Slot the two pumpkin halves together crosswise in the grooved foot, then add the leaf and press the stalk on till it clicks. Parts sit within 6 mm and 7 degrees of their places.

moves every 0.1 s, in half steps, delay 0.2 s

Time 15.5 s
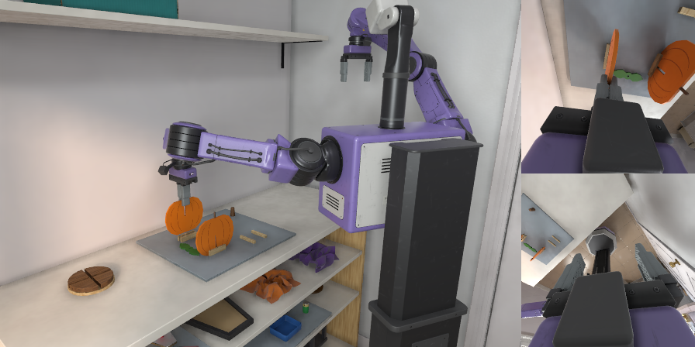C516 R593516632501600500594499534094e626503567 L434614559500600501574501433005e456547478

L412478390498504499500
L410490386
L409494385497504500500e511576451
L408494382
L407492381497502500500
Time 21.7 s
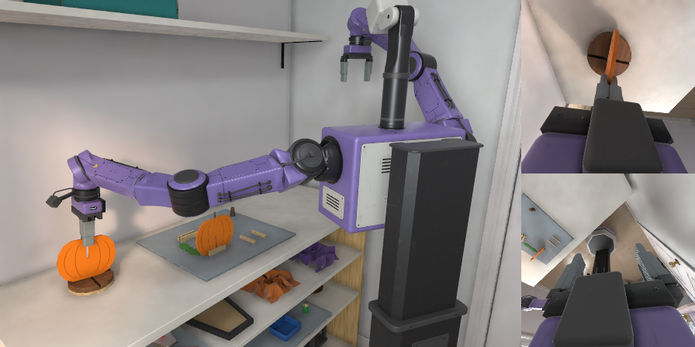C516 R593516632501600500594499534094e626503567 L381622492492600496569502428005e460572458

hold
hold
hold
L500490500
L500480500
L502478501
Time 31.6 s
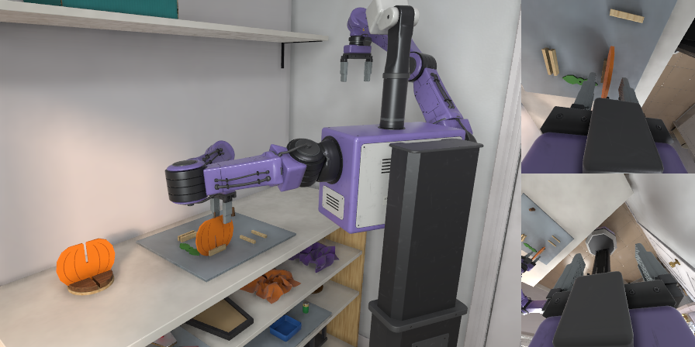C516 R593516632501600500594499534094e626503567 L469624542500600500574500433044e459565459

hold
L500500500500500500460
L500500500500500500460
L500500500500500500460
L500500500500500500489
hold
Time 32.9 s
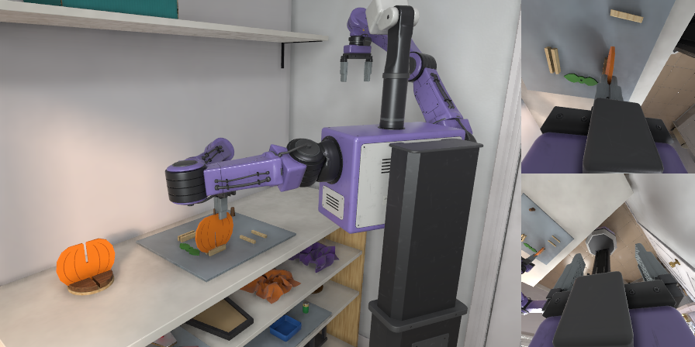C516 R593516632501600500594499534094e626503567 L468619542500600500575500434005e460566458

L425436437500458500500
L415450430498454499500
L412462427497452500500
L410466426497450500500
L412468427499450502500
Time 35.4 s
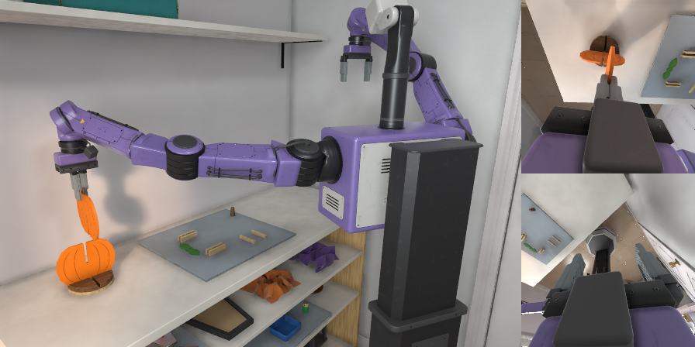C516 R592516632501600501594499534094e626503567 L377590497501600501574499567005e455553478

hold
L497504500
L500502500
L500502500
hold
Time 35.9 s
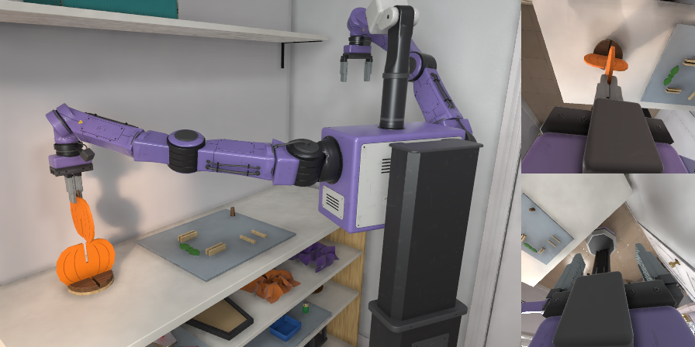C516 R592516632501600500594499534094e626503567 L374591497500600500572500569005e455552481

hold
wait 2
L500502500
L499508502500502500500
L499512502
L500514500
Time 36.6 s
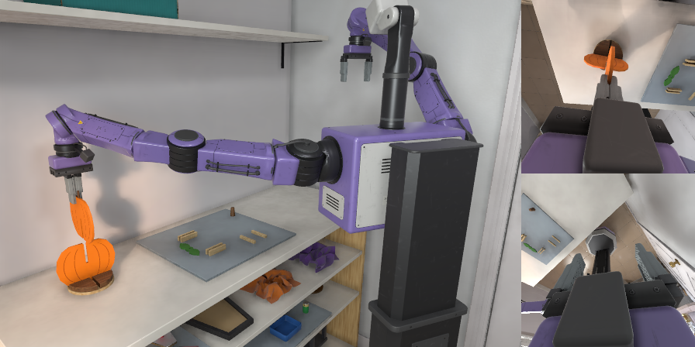C516 R593516632501600500594499534094e626503567 L374592497500600500572500569005e455552481

L500512500
L500512500
L501512498
L501512498
L501510498
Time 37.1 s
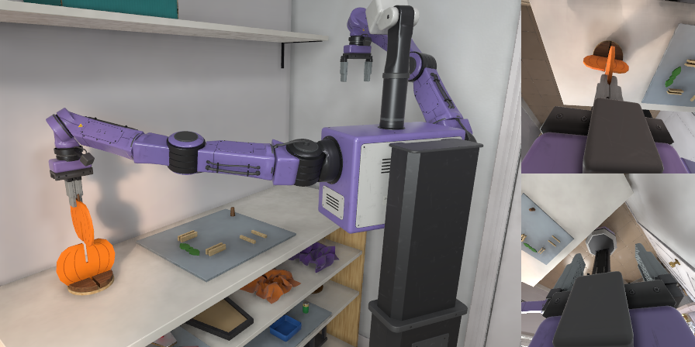C516 R593516632501600500594499534094e626503567 L374595497500600500573500569005e455553480

hold
hold
hold
L502498501
hold
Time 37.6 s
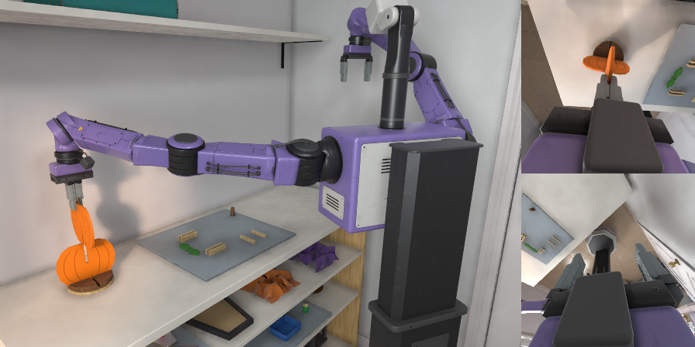C516 R593516632501600500594499534094e626503567 L374596497500600500573500569005e455554479

hold
L502510501
L502522501
L502540501
L503556500
L503568500
L503574500
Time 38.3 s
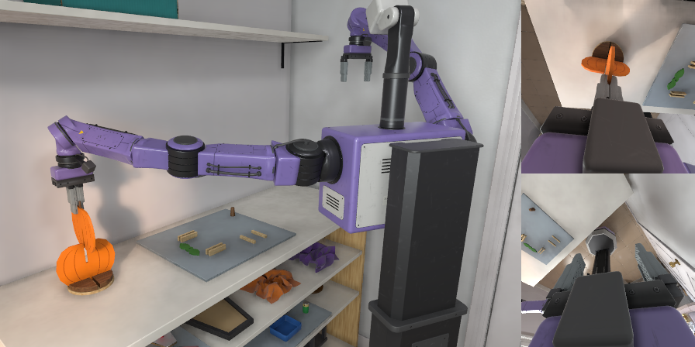C516 R593516632501600500594499534094e626503567 L374601498500600500573500569005e455556477

L503572500
L503564502
L503552500499500502500
L498558499
L494556498
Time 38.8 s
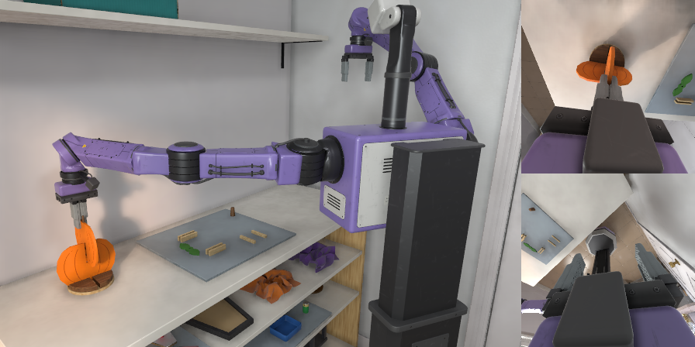C516 R595516632500600500594500534094e626503567 L375611498498600500573502568006e455559474

L492556497
L486514502500500497500
R479500502
hold
hold
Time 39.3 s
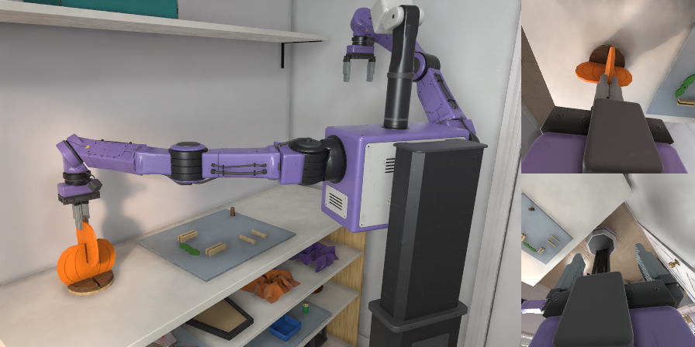C516 R594516632500600500594500534094e626503567 L375611498498600499573502568005e455559475

hold
L495512496
L494510498
L493508500
L493506500
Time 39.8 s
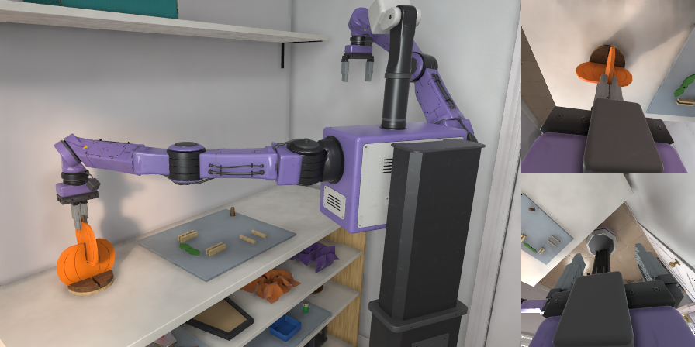C516 R593516632500600501594499534094e626503567 L375611498499600499573502568005e455558476

L496504499
L497502498
L497500498
hold
L497496498502500504500
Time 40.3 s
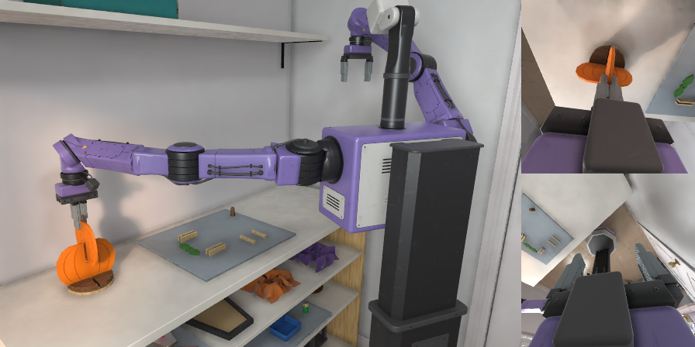C516 R593516632501600500594499534094e626503567 L374611499499600499573501568005e455558475

L498492493504500505500
L499490492505500504500
L499490492506498502500
L499494494
L501496496503500502500
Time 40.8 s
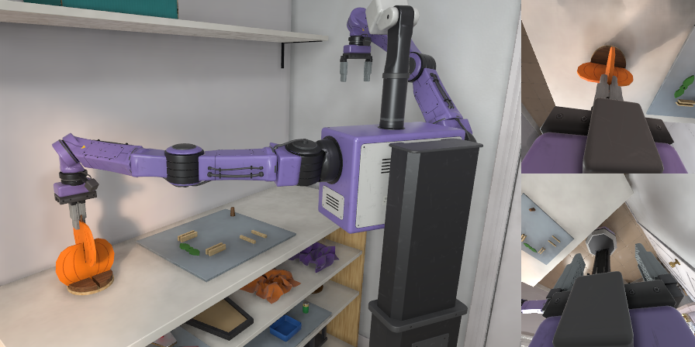C516 R592516632501600500594499534094e626503567 L374610497497600501573501568005e456558472

hold
hold
hold
hold
L500500500
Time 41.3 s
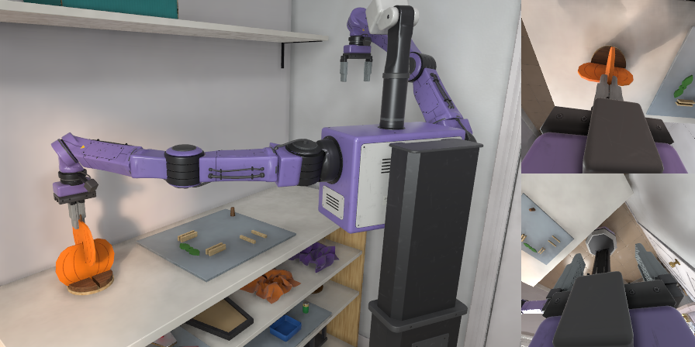C516 R592516632501600500594499534094e626503567 L374610497496600503573501568005e456559470

L500504500500498500500
L500508500498498499500
L500512500
L500514500
L500516500
L500516500
L500514500
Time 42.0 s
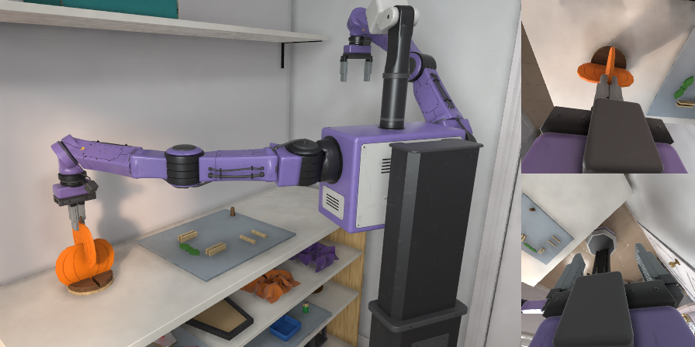C516 R592516632501600500594499534094e626503567 L374612497497600502572501569005e456559471

L502514501501500498500
L502514501
L503514502
L503514502
L504514501
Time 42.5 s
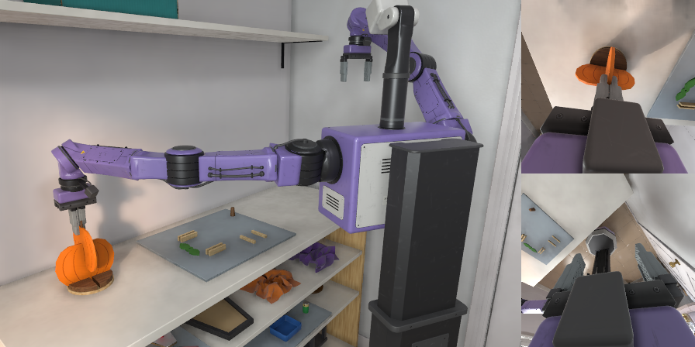C516 R592516632501600500594499534094e626503567 L374615497497600502573500569005e456559472

L504514501
L503514502
L503514502
L503514502
L503514502
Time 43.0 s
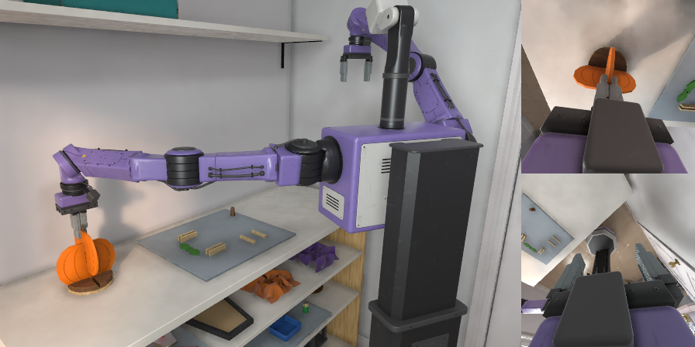C516 R592516632501600500594499534094e626503567 L374618497497600503572500569005e456560471

L502512501
hold
hold
hold
hold
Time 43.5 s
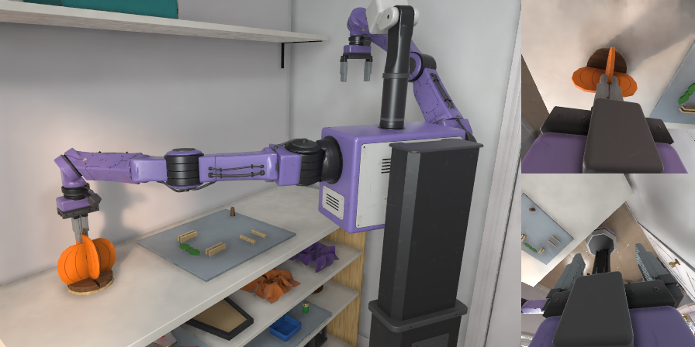C516 R592516632501600500594499534094e626503567 L374620498497600503572500569005e456560471

L502502501
L502506501498498499500
L502510501
L500512500
L500514500
L500514500
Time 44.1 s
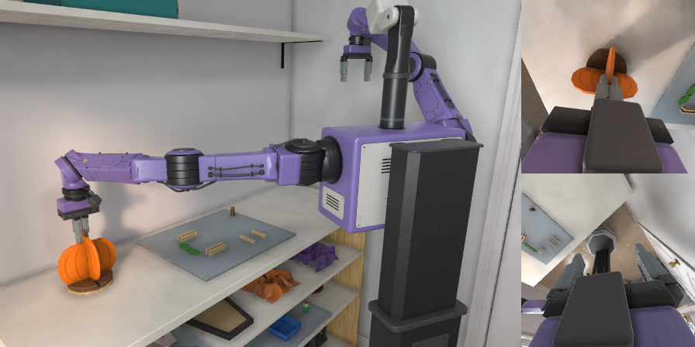C516 R592516632501600500594499534094e626503567 L375622498498600502572500570005e456561472

L500514500
L500514500
L500516500
L503516500
L503514500
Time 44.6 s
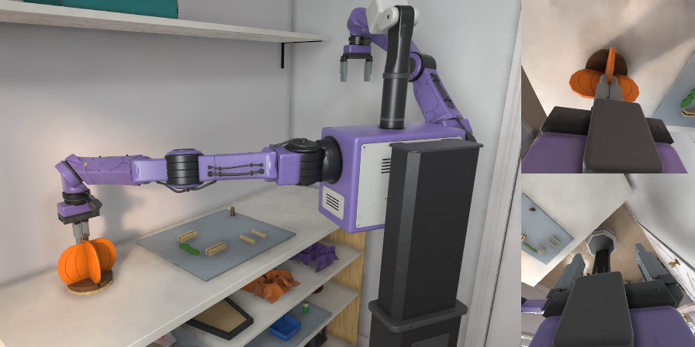C516 R592516632501600500594499534094e626503567 L374625498498600502572500570005e456561473

L500512500
L500498500
hold
hold
hold
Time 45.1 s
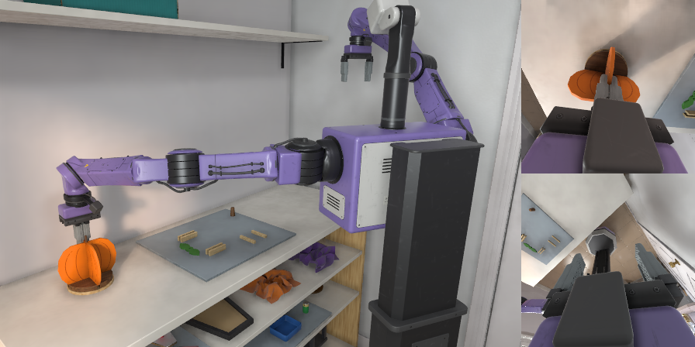C516 R593516632501600500594499534094e626503567 L375626498498600501572501569005e455561473

hold
hold
L500500500500500500540
L500500500500500500540
L501500498500500500525
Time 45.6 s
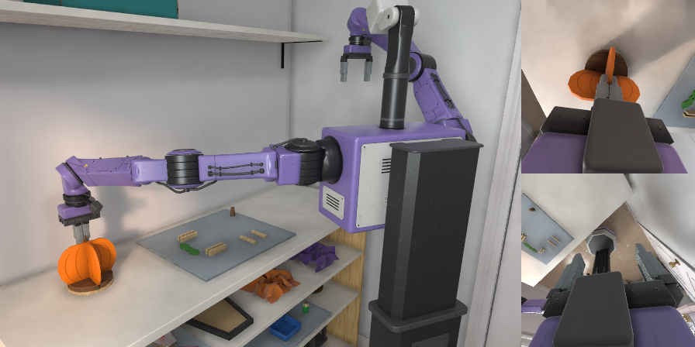C516 R593516632501600500594499534094e626503567 L375626498498600502572500570023e456561472

hold
hold
hold
L500500500
hold
hold
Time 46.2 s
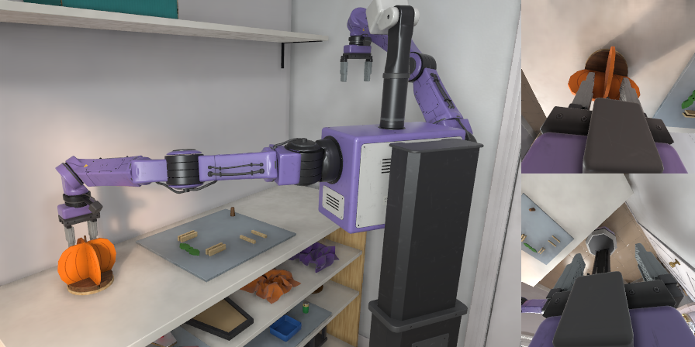C516 R592516632501600500594499534094e626503567 L375626498498600502572500570048e456561472

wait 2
L500484500
L502464501
L505436504
L514418508
L544424525
L577442547
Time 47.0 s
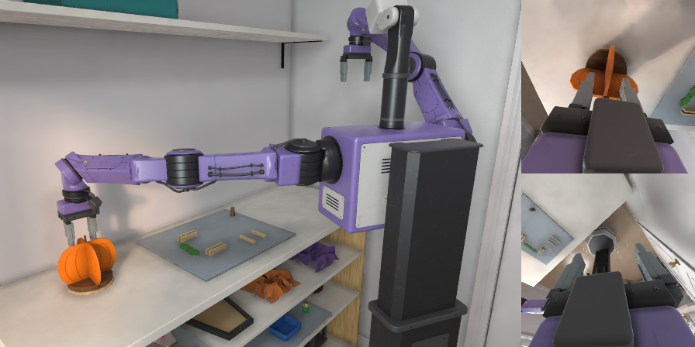C516 R592516632501600500594499534094e626503567 L375620498498600502572500569048e456560470

L602476563
L616504571
L621524575
L624532577
L624536577
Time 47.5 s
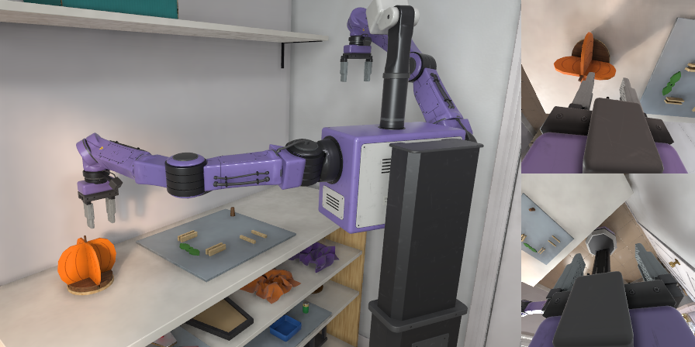C516 R593516632501600500594499534094e626503567 L391612508497600502572501570048e460563456

L627538577500498497500
L627540577
L627540577499500494500
L626542576499500494500
L624544575
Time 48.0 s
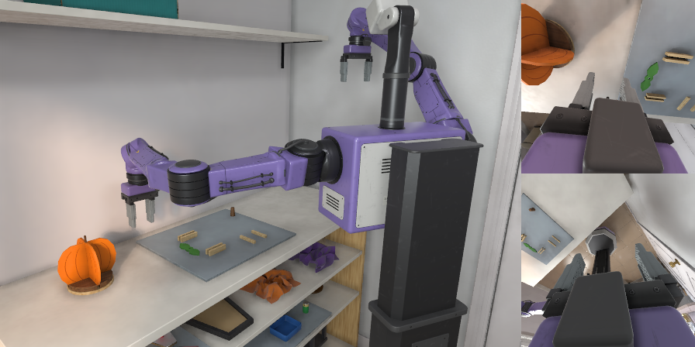C516 R593516632501600500594499534094e626503567 L415619524497600501571502570048e462564453

L616556571498500496500
L605570563498500496500
L578580546
L551584528
L528574513
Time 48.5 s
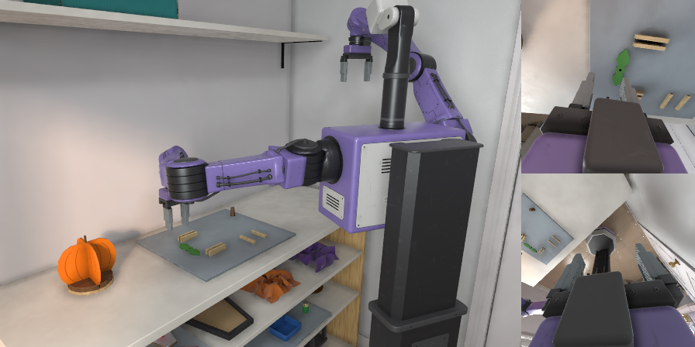C516 R593516632501600500594499534094e626503567 L437630538499600500571501570048e459563459

L514558505
L504538501
L502524501
L502514501
hold
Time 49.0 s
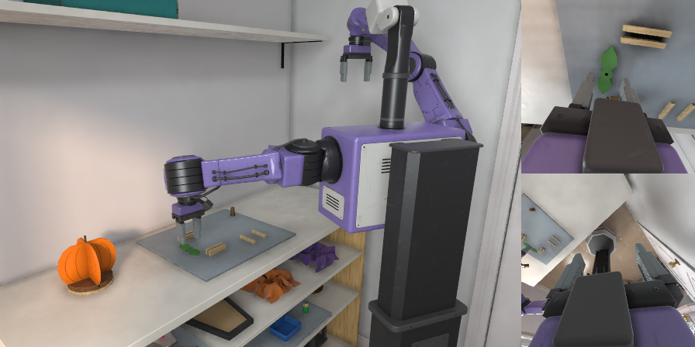C516 R592516632501600500594499534094e626503567 L442642541499600500571501570048e458563462

hold
hold
hold
L500502500
L498506499
L498510496
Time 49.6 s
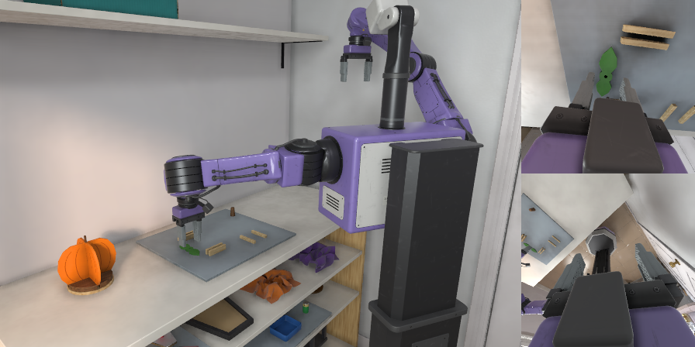C516 R593516632501600500594499534094e626503567 L442643541500600500571500570048e458563462

L498512496
L498512496
L498512496
L498514499
L498514499501500498500
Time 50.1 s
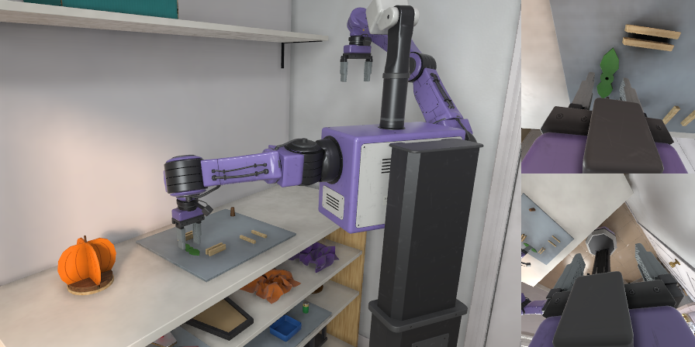C516 R592516632501600500594499534094e626503567 L442646540500600500571500570048e458563463

L500514500
L500514497
L501512498
L500510500
L500506500
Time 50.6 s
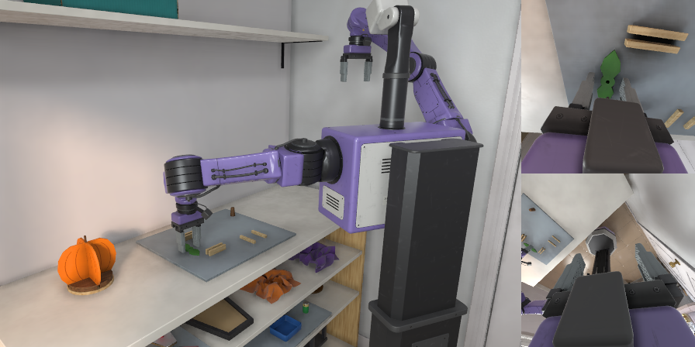C516 R592516632501600500594499534094e626503567 L441649540500600500571500570048e458563463

hold
hold
L500502500500500500460
L500502500500500500460
L502502501500500500460
hold
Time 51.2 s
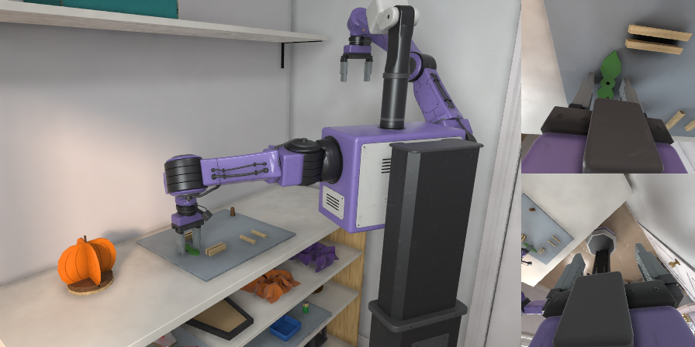C516 R593516632501600500594499534094e626503567 L441649540500600500571500570026e458563463

hold
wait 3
L500484500
L498466499500502500500
L487440490500510500500
L474426478500520500500
